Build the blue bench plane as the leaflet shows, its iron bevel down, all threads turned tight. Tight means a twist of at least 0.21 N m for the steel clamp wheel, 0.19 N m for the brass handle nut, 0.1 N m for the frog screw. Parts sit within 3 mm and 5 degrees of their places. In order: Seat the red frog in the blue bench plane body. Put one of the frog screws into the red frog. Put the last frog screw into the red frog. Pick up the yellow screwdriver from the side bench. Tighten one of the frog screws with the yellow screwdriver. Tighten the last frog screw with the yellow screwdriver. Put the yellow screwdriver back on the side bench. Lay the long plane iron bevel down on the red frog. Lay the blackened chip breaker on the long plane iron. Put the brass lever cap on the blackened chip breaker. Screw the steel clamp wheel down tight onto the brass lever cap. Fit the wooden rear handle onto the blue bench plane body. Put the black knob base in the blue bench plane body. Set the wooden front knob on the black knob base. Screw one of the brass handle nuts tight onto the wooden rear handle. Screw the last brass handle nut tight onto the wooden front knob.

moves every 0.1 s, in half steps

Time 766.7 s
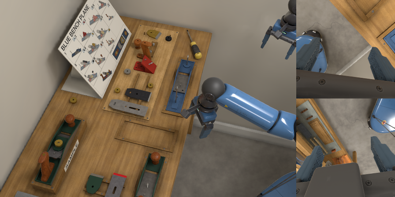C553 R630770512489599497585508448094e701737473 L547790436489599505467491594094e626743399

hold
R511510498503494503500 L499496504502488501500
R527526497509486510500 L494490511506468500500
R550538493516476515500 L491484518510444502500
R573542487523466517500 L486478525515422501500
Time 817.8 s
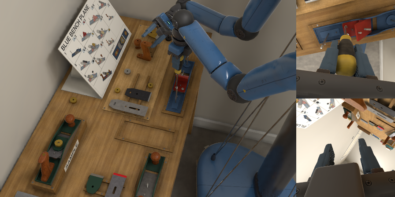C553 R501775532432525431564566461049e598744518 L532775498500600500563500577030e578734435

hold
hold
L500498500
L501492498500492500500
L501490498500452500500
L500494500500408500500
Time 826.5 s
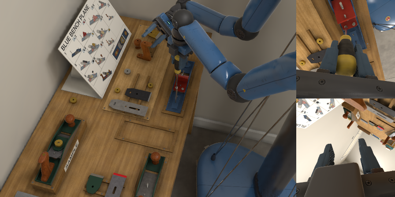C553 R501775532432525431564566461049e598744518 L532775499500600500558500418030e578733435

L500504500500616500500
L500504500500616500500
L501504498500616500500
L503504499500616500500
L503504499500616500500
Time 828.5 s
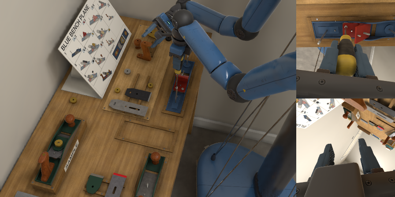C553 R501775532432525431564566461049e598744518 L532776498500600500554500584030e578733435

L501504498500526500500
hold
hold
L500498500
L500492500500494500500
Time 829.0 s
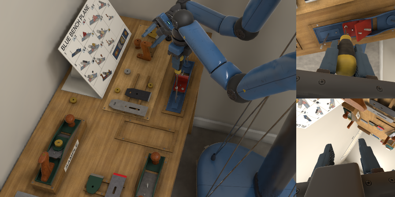C553 R501775532432525431564566461049e598744518 L532775498500600500563500578030e578734435

L500490500500452500500
L500494500500408500500
L501498498500390500500
L503500499500386500500
L502500501500386500500
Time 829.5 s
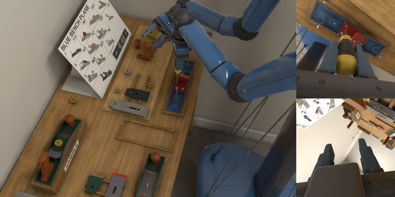C553 R501775532432525431564566461049e598744518 L532774498500600500489500599030e578734435

L499498502500386500500
L500498500500386500500
L500500500500384500500
L502500501500384500500
L502498501500386500500
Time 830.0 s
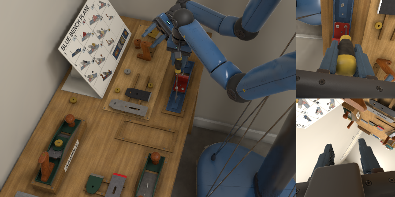C553 R501775532432525431564566461049e598744518 L532775498500600500407500536030e578733435

L500498500500386500500
L500498500500386500500
L500498500500386500500
L500500500500384500500
L500500500500384500500
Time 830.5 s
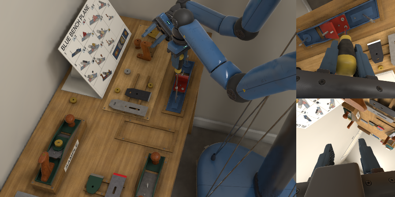C553 R501775532432525431564566461049e598744518 L532775499500600500432500426030e578733435

L500498500500386500500
L500498500500386500500
L498500499500386500500
L498500499500384500500
L500498500500384500500
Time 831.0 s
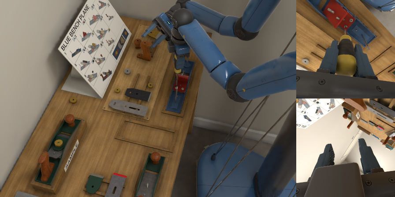C553 R501775532432525431564566461049e598744518 L532774499500600500534500406030e578733435

L500498500500386500500
L501500498500394500500
L501504498500434500500
L500506500500476500500
L500506500
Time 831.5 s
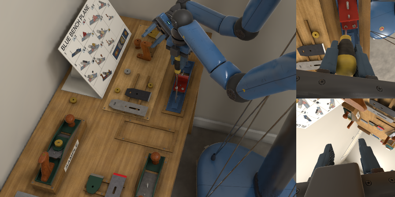C553 R501775532432525431564566461049e598744518 L532775499500600500583500444030e578733435

L500506500500508500500
L503506499500550500500
L503506499500592500500
L502504501500612500500
L500504500500616500500
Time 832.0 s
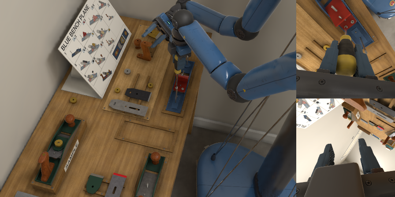C553 R501775532432525431564566461049e598744518 L532776499500600500529500404030e578733435

L500504500500618500500
L500504500500616500500
L503504499500616500500
L503504499500618500500
L501504498500618500500
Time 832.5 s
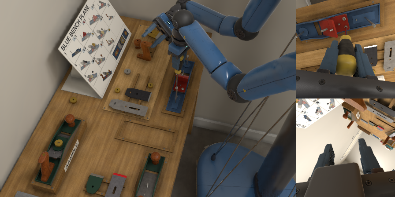C553 R501775532432525431564566461049e598744518 L532776499500600500428500430030e578734435

L500504500498616499500
L500504500500616500500
L501504498500616500500
L501504498500616500500
L501504498500616500500
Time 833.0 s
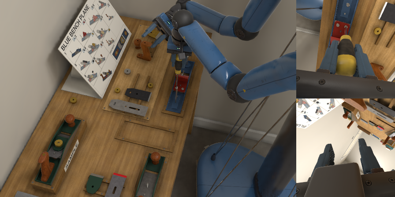C553 R501775532432525431564566461049e598744518 L532776499500600500405500531030e578734435

L501504498500618500500
L501504498500618500500
L501504498500616500500
L501504498500616500500
L501504498500616500500
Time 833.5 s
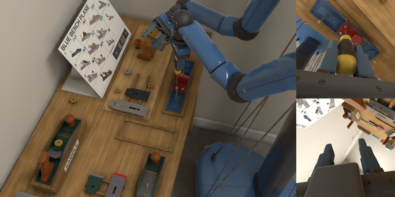C553 R501775532432525431564566461049e598744518 L532776498500600500483500599030e578734435

L500504500500616500500
L500504500500618500500
L500504500500610500500
L501504498500568500500
L501504498500526500500
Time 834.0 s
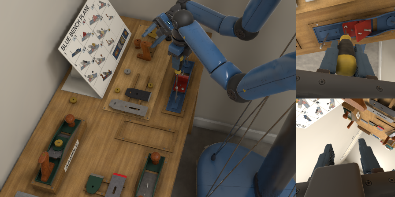C553 R501775532432525431564566461049e598744518 L532776498500600500563500578030e578734435

hold
hold
L500498500
L500492500500492500500
L500490500500452500500
L501494498500408500500
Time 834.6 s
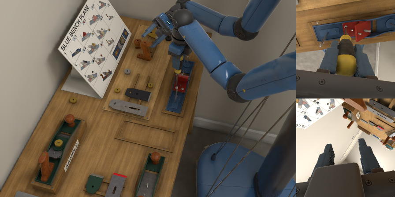C553 R501775532432525431564566461049e598744518 L532775498500600500550500586030e578734435

L501498498500390500500
L502500501500386500500
L502500501500386500500
L500498500500386500500
L500498500500386500500
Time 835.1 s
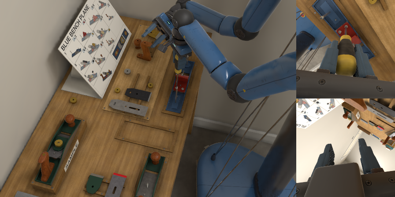C553 R501775532432525431564566461049e598744518 L532775498500600500449500586030e578734435

L499498502500386500500
L501498503500384500500
L502500501500384500500
L500500500500386500500
L500500500500386500500
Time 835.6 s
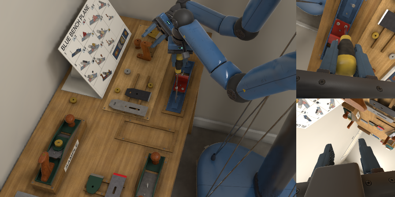C553 R501775532432525431564566461049e598744518 L532775499500600500400500494030e578733435

L500498500500384500500
L500498500500384500500
L500498500500386500500
L500500500500386500500
L500500500500386500500
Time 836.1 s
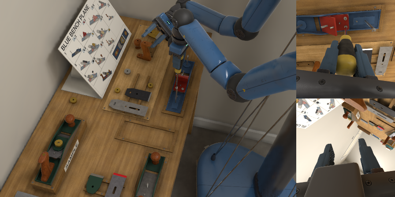C553 R501775532432525431564566461049e598744518 L532775499500600500450500414030e578733435

L498498499500384500500
L499498497500386500500
L501500498500386500500
L501500498500384500500
L500500500500392500500
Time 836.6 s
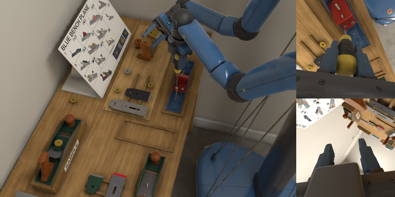C553 R501775532432525431564566461049e598744518 L532775498500600500563500422030e578733435

L500502500500434500500
L500506500
L500508500
L501506498500508500500
L503504499500548500500
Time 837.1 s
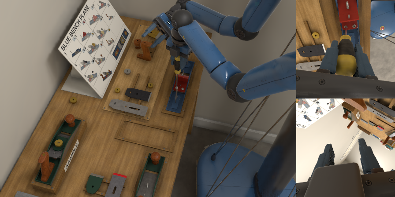C553 R501775532432525431564566461049e598744518 L532776499500600500582500443030e578733435

L502504501500592500500
L500504500500612500500
L500504500500616500500
L500504500500616500500
L502504501500616500500
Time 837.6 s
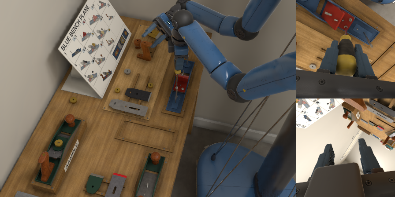C553 R501775532432525431564566461049e598744518 L532776499500600500497500400030e578733435

L503504499500616500500
L503504499500618500500
L501504498500618500500
L500504500500616500500
L500504500500616500500
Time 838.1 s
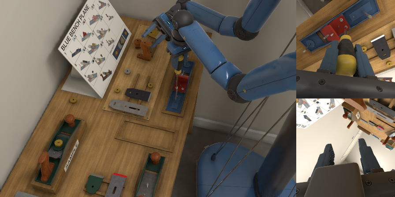C553 R501775532432525431564566461049e598744518 L532776499500600500410500457030e578734435

L501504498500618500500
L501504498500618500500
L501504498500616500500
L501504498500616500500
L501504498500616500500
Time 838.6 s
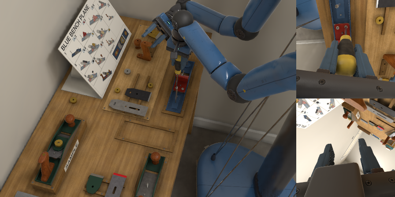C553 R501775532432525431564566461049e598744518 L532776498500600500420500560030e578734435

L500504500500618500500
L500504500500618500500
L501504498500616500500
L501504498500616500500
L500504500500616500500
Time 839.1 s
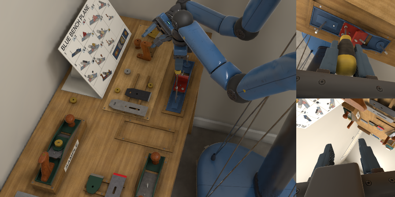C553 R501775532432525431564566461049e598744518 L532776498500600500516500599030e578734435

L500504500500608500500
L500504500500568500500
L501504498500526500500
hold
L500504500500502500500
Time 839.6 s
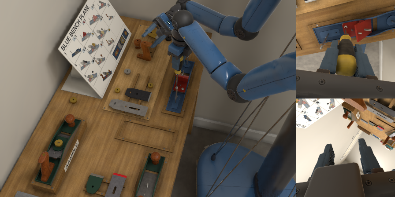C553 R501775532432525431564566461049e598744518 L532776498500600500563500578030e578734435

hold
L500498500
L501492498500494500500
L501490498500456500500
L500494500500416500500
L502498501500398500500
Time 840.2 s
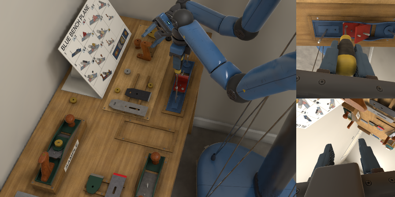C553 R501775532432525431564566461049e598744518 L532775498500600500535500594030e578734435

L502500501500394500500
L502500501500394500500
L500498500500394500500
L500498500500394500500
L500498500500394500500
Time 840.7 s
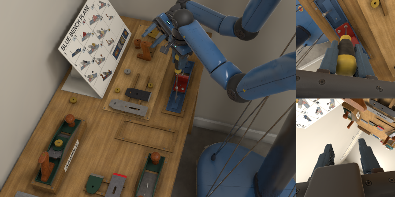C553 R501775532432525431564566461049e598744518 L532775498500600500439500579030e578734435

L502500501500394500500
L502500501500394500500
L500500500500394500500
L500498500500394500500
L500498500500394500500
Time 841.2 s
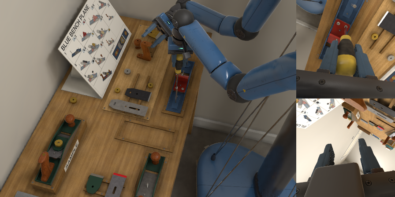C553 R501775532432525431564566461049e598744518 L532775498500600500400500491030e578734435

L500498500500394500500
L500498500500394500500
L500500500500402500500
L500504500500440500500
L500506500500478500500
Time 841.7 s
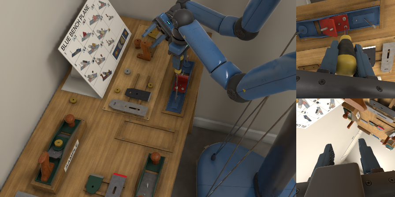C553 R501775532432525431564566461049e598744518 L532775499500600500442500419030e578733435

L500506500
L500506500500506500500
L501506498500532500500
L501506498500560500500
L501504498500572500500
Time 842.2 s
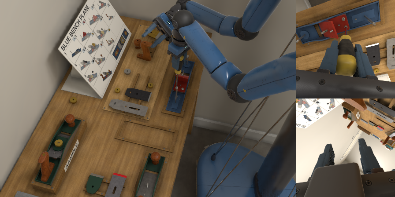C553 R501775532432525431564566461049e598744518 L532776499500600500426500432030e578734435

L500504500500570500500
L500504500498544499500
L500504500500516500500
L501504498500504500500
hold
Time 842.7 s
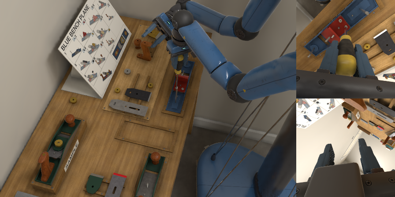C553 R501775532432525431564566461049e598744518 L532776499500600500408500460030e578734435

L501504498500504500500
L501504498500522500500
L500504500500540500500
L500504500500550500500
L500504500500552500500
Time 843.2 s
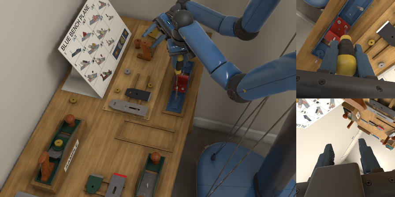C553 R501775532432525431564566461049e598744518 L532776499500600500401500484030e578734435

L501504498500550500500
L501504498500550500500
L501504498500552500500
L500504500500552500500
L500504500500550500500
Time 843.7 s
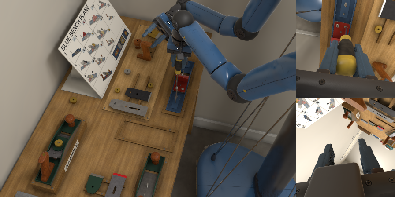C553 R501775532432525431564566461049e598744518 L532776498500600500405500531030e578734435

L500504500500550500500
L501504498500552500500
L501504498500552500500
L501504498500552500500
L500504500500552500500
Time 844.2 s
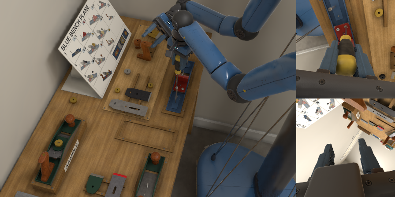C553 R501775532432525431564566461049e598744518 L532776498500600500430500571030e578734435

L500504500500550500500
L500504500500548500500
L501504498500538500500
L501504498500526500500
L500504500500520500500
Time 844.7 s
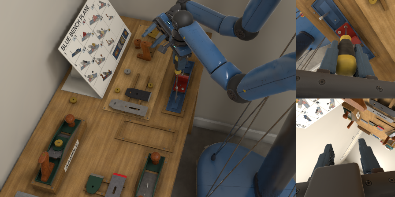C553 R501775532432525431564566461049e598744518 L532776498500600500460500591030e578734435

L500500500500494500500
hold
hold
hold
hold
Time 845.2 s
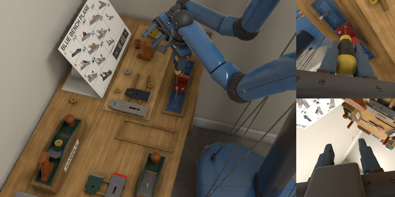C553 R501775532432525431564566461049e598744518 L532776498500600500457500590030e578734435

L500502500500520500500
L500504500500536500500
L501504498500526500500
hold
hold
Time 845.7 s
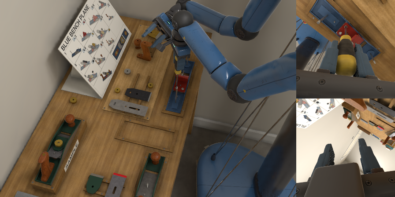C553 R501775532432525431564566461049e598744518 L532776498500600500472500596030e578734435

L500488500500500500500
L501476498500490500500
L503472499500464500500
L505488498500436500500
L508496496502412501500
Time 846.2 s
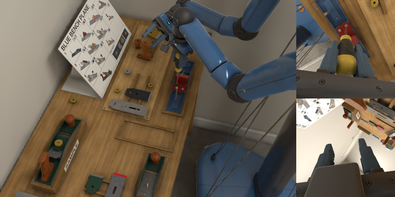C553 R501775532432525431564566461049e598744518 L533772498500600501441499581030e578734435

L508496496502398501500
L508496496502392501500
L506496496503390499500
L508496496504390500500
L508494496504388500500
